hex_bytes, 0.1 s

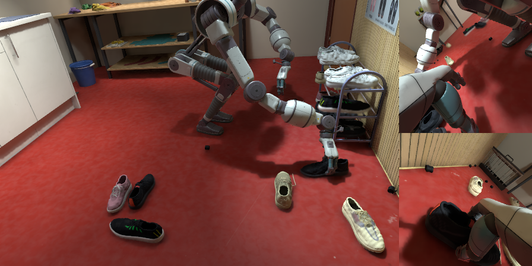R 624 1066 1274, -10 99 1, -5 0 -100, 71, tips 21 15 153, 30 105 155, 6 107 154. L 534 860 1962, 10 99 -5, 45 0 89, 108, tips 21 7 153, 30 -123 154, 6 -122 155. Base. Camera 1109, -6 51 86, 99 11 0

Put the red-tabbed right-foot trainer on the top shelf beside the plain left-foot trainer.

8028027F48008008008E880080080080080080080080080080080080080080080017B800800800800800800800800800800800800
